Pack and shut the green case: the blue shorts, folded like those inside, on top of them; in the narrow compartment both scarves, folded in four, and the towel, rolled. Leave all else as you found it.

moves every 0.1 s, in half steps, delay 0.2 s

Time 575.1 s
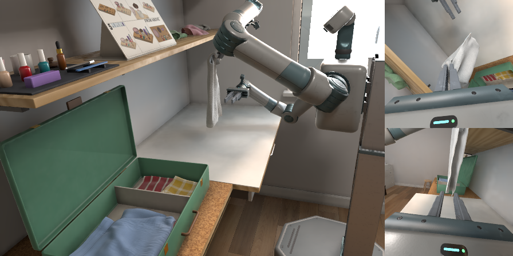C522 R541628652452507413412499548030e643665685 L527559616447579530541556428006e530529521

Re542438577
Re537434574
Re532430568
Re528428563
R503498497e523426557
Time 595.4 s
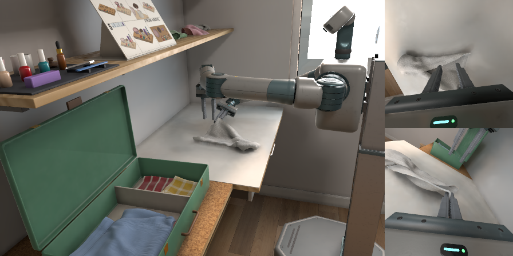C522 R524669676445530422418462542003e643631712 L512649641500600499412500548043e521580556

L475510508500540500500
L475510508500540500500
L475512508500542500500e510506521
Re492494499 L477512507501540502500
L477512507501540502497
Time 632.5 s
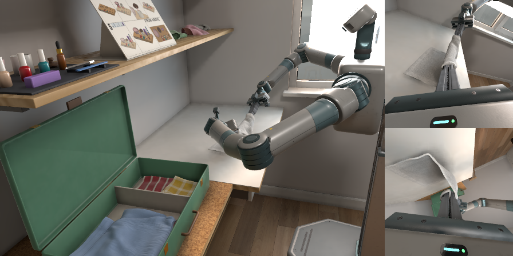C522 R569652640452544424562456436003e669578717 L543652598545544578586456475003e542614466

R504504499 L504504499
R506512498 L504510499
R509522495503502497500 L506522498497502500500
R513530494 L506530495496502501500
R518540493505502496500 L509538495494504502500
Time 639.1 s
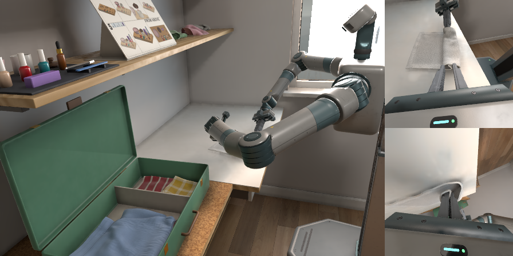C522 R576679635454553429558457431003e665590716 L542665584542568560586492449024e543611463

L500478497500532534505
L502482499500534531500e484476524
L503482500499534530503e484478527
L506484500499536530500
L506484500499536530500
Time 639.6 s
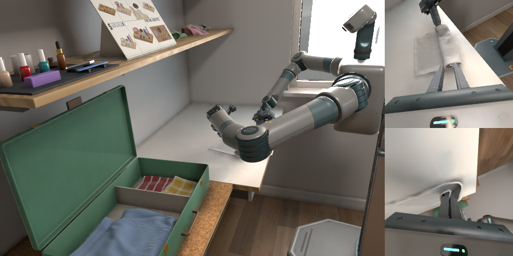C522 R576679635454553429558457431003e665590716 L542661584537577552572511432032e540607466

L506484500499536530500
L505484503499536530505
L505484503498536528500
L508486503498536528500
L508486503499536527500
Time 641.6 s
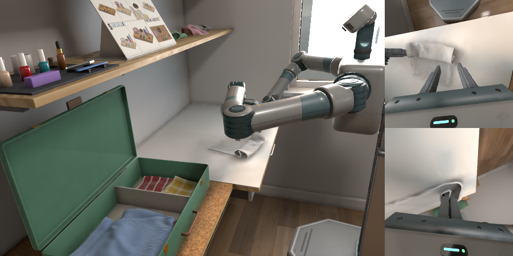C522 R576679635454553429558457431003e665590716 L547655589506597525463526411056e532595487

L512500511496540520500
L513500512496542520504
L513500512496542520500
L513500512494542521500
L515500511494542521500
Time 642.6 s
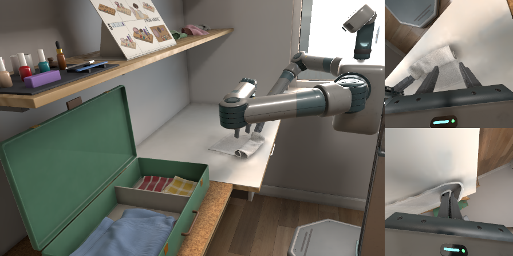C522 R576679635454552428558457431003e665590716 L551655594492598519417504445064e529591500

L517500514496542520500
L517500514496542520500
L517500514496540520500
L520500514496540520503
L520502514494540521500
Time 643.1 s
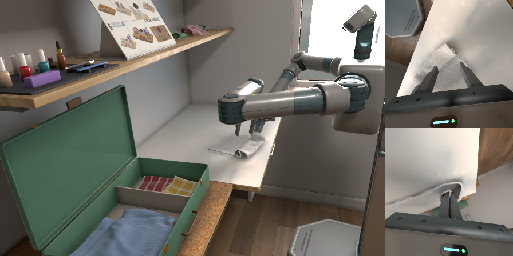C522 R576679635454552428558457431003e665591716 L554656597484597519405490471068e529590506

L520504514494540524500
L522506513492540525500
L522510513491540523500
L525512513491538523500
R502498499 L525514513491538523503e503490550
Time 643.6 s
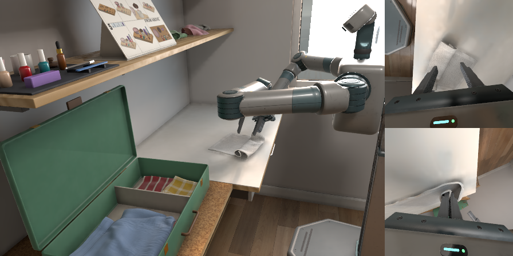C522 R576679635454552428558457431003e665591716 L558657600475595521403475498071e529588514

Re496502498 L526516515494538524500e506494550
L529518515492538525500
L530518514491538523500
L531520515491538523500
L530520514493536522500
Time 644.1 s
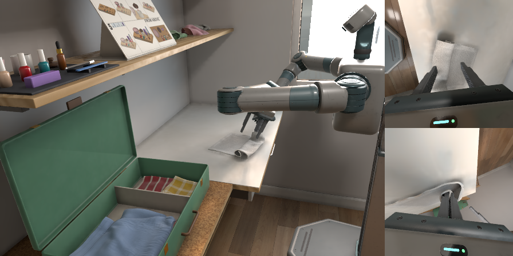C522 R576679635454552428558457431003e665590716 L562660603466591523412460525074e530587524

L526518512493532519500
L521514509495526515500
L516510507496520511500
L511506504498512507500
hold
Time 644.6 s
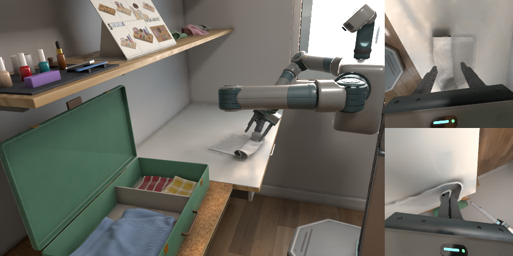C522 R576679635454552428558457431003e665590716 L567664606459587527426451546074e532588534

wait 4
L502498496
L500498494
hold
hold
hold
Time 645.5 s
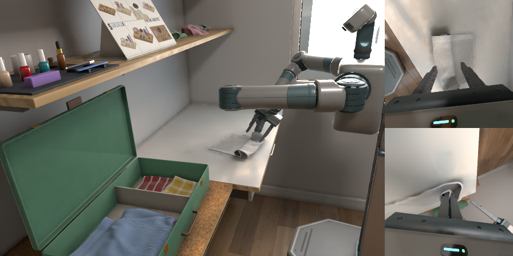C522 R576679635454552428558457431003e665590716 L569665607458587528429450549074e532588536

hold
L496496495499504498500
L493492492499510496496
L487488488496518493500
L481484484497524490494
L476482481494530487500
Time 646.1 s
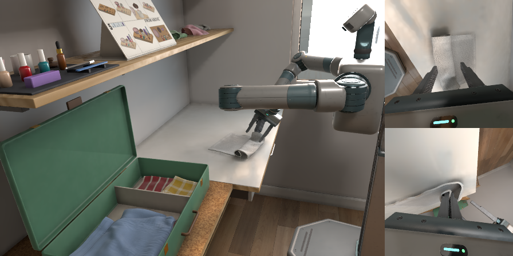C522 R576679635454552428558457431003e665590716 L568664606459587528429451550070e532588535

L473480478494536484495
L472480477493538482500
L474482475494540481495
L474486475496540483500
L475490477498540486496
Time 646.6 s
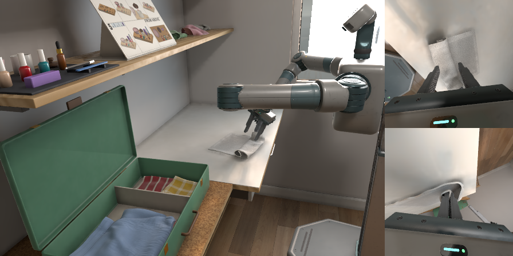C522 R576679635454552428558457431003e665591716 L563661603473591531437459566059e529582518

L473494478504540489500
L472496479509542495500
L472498479513542497500
L473498478516542497494e513510410
L473498478517542498500e515510416
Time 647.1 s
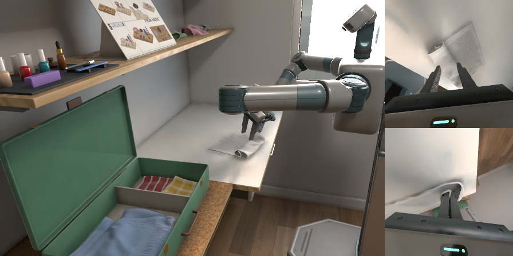C522 R576679635454552428558457431003e665591716 L558660599491593535454465582050e530579499

L475500477517542498496e516506423
L475500477516542500500e515510429
L478500477514542498497e515512437
L479502479514542498500e514518449
L479502479517542498497e515522456
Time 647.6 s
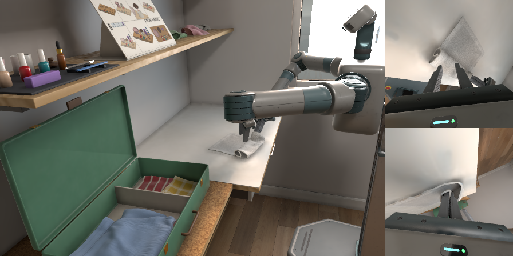C522 R576679635454553429558457431003e665590716 L553660594504589545478456587040e532580483

L480500480517542498500
L480500480517542498497
L482502482518540500500
L484504482520540502500
L486506483524538506500
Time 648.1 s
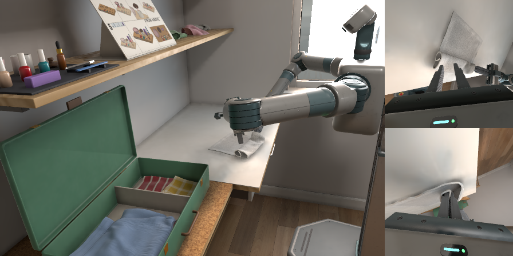C522 R576679635454553429558457431003e665591716 L548660590519584551502448585031e535584473

L486510483526536509496
L485514486528534511500
L485516486529532512500
L488520486529532512500e513542481
L488524486529532512497e513544484
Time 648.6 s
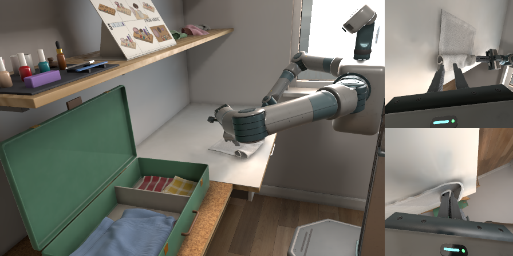C522 R576679635454553429558457431003e665591716 L545662587531576557525436573027e538592466

L490528488530532511500e511546491
L492530488528530511500e510550494
L493526492523526509500e510552497
L496518495519520507500e511556498
L500514497515516505500e518580500
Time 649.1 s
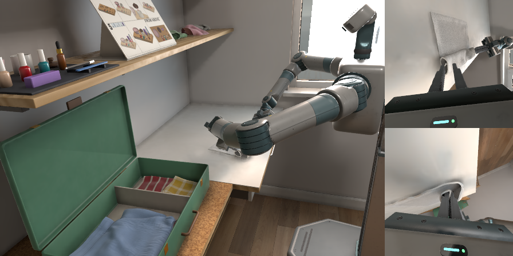C522 R576679635454553429558457431003e665591716 L542667585539567563544426551024e541601463

L500512497512514505500e528604499
L500512497511514504500e538626504
L498512494510510505500e543628508
L496508493e535596507
L498504494504502502500
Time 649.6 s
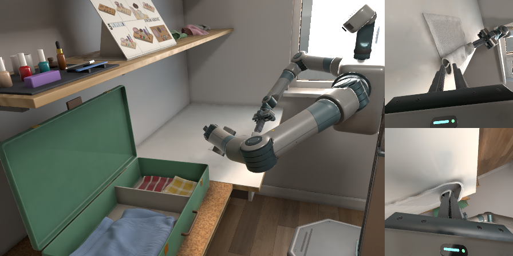C522 R576679635454553429558457431003e665591716 L542671584544562565552423537024e545617462

hold
L502498499
hold
hold
hold
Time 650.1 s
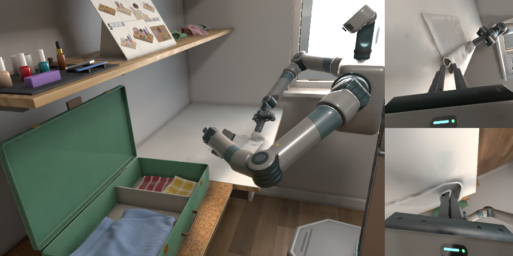C522 R576679635454553429558457431003e665591716 L541672583545560566554423533024e549629463

hold
L503498500
hold
L504498502
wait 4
L500500500499498498500
L500502500
L500504503499496496500
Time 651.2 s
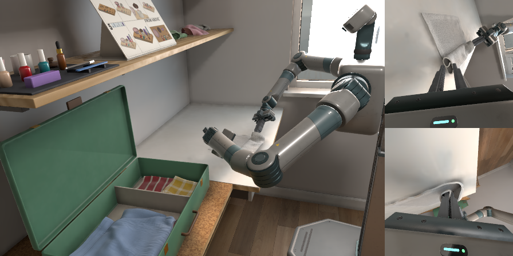C522 R576679635454553429558457431003e665591716 L541672583545560566554423533024e549629463

L501508504498494494503
L502510509496492493500
L500510513495492491500
L502510517494492490503
L504508520495492488500
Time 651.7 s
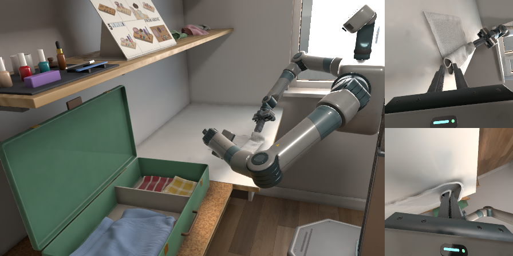C522 R576679635454553429558457431003e665591716 L541673584545560566551422536027e550629463

L511506525
L518504530
L523504533
L527504535
L527502532
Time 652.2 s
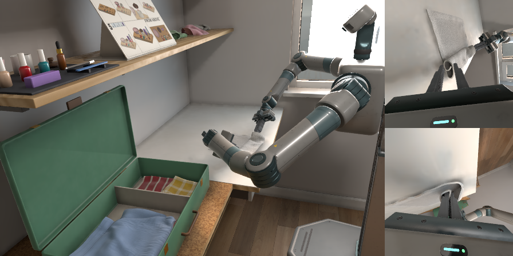C522 R576679635454553429558457431003e665591716 L542675588546559567544420540030e549632467

L525500529
L518498524
L514500517
L509498511
hold
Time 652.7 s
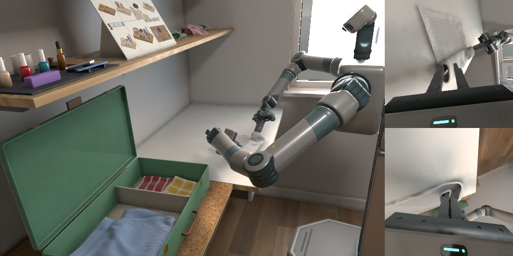C522 R576679635454553429558457431003e665591716 L546676595546559567544420540030e548634471

hold
hold
L502498499500500500496
hold
L502498499500500500494
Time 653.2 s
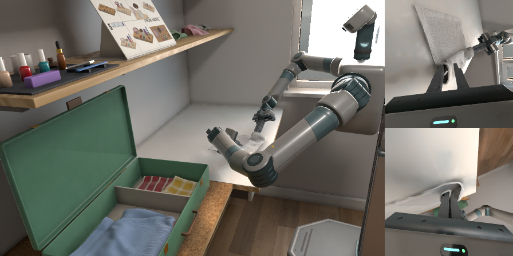C522 R576679635454553429558457431003e665591716 L547676596546559567544420540030e548634472

hold
L502498499500500500492
hold
L502500499500500500497
hold
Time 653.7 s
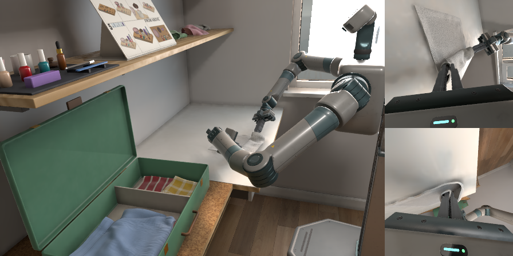C522 R576679635454553429558457431003e665591716 L547676596546559567544420540012e548634472

L502498499500500500497
L503498500
L503498500500500500497
hold
L502498499
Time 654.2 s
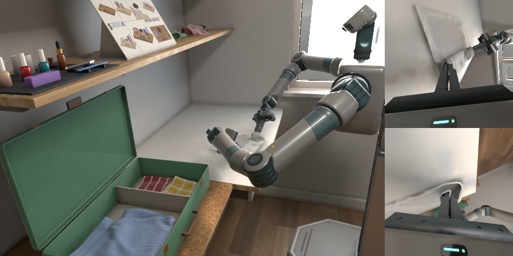C522 R576679635454553429558457431003e665591716 L547676596546559567544420540004e548634472

hold
hold
R502498499501500502510
R502498499501500502504
R502498499502500499496
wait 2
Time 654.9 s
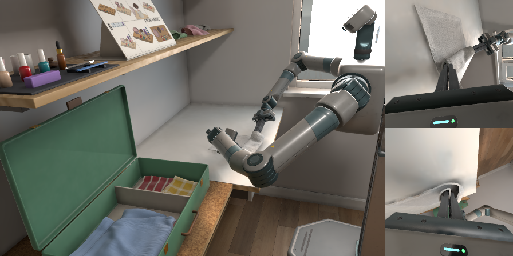C522 R576679635454553429558458431006e665591716 L547676596546558567544420540004e548634472

R502498499500500500500
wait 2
R504498505
R508498509
R511496516498500501500
R515494521
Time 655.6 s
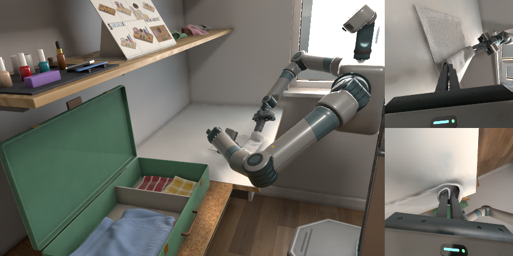C522 R576679635454553429558457431008e665590716 L547676596546558567544420540004e548634472

R521492527
R522490531
R523486533
R523482533500500500506
R522480529503502500500
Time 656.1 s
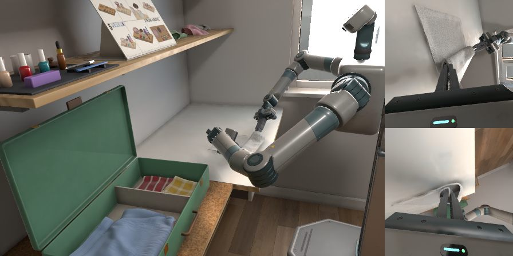C522 R579678640454552428558457431008e670589717 L547676596546558567544420540004e548634472

R518478524506502498503
R513476518509502495500
R509476513510502494500
R507478508
R504482505506502495500
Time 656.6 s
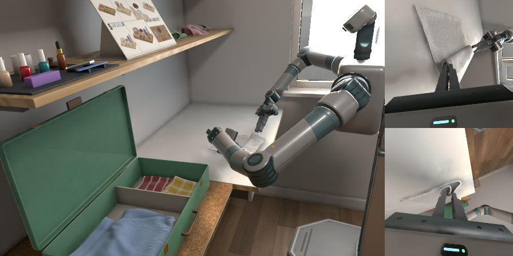C522 R583674646454555431557458429018e675584719 L547676596546558567544420540004e548634472

hold
R503492500502500499503
hold
hold
hold
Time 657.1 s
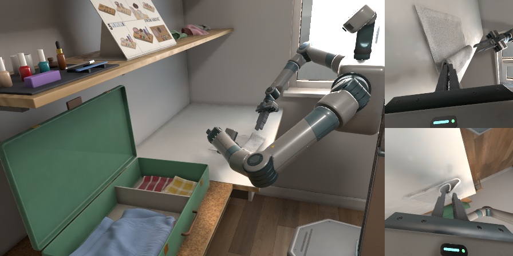C522 R583672647454558433555459427021e673577718 L547676596546558567544420540004e548634472

hold
hold
hold
R500500497
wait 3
R502498499509492511500
R502498499517480523500
R502498499528464542500
R500498500538450557500
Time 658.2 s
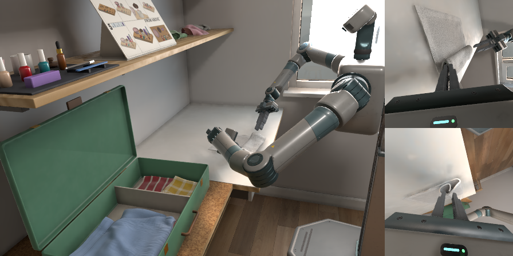C522 R583672646454558433556461427021e673577718 L547676596546558567544420540004e548634472

R501498502551436575500
R503498500559426587500
R502498499564420593500
R502498499566418596500
R502498499568416597500
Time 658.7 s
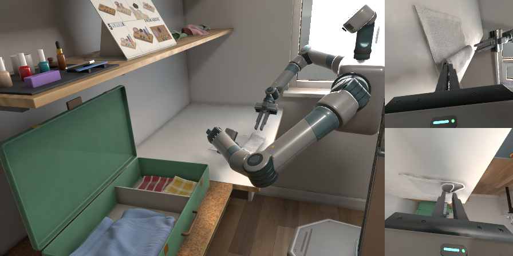C522 R583672646454558433585507448021e677582719 L547676596546558567544420540004e548634472

R502498499566416599503
R501498502566416599500
R503498500566416599500
R501498502566416599500
R502498499566416599500
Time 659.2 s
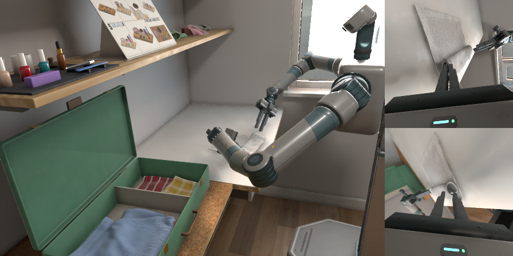C522 R583672646454558433568571515024e683592720 L547676596546558567544420540004e548634472

R502498499568416597500
R502498499568416597500e515540495
R502498499568416597500
R502498499566414599503
R502498499566414599500
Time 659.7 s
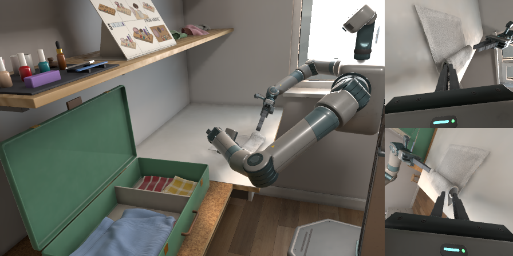C522 R583672647454558433490572569024e688601719 L547676596546559567544420540004e548634472

R502500499566414599500e508536493
R502498499566416599500
R502498499568416597500
R502498499568416597500
R502498499568414597503
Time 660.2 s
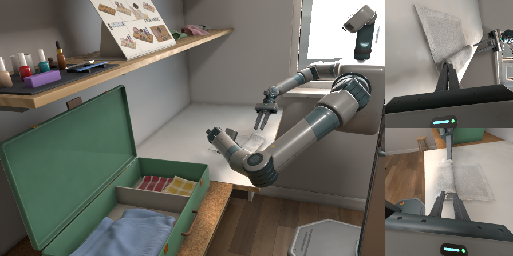C522 R583672647455558432420507559027e691608718 L547676596546559567544420540004e548634472

R502500499568414597500
R502500499566416596500e502524493
R502498499562420591500
R502498499555428582500
R502498499544442567500
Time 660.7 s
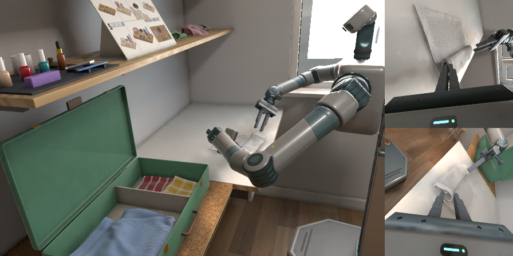C522 R583672647455559433423436496030e693614717 L547676596546559567544420540004e548634472

R502498499534458549500
R502498499522474531500
hold
hold
hold
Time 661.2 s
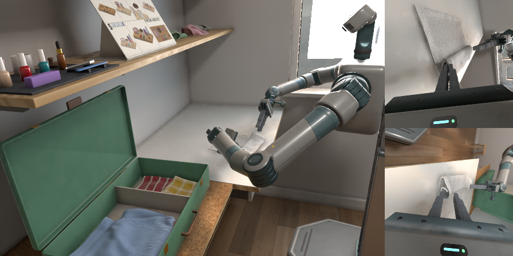C522 R583672647455559433467419452030e694617716 L547676596546559567544420540004e548634472

hold
hold
R497504500
R494508500
R489516499
R485518497
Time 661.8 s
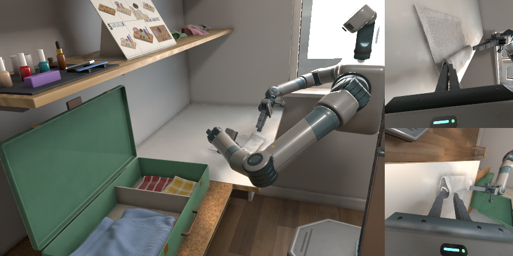C522 R583672647455559433470419450030e694618716 L547676596546559567544420540004e548634472

R481516490
R477512483
R477508470
R474504464
R477502464
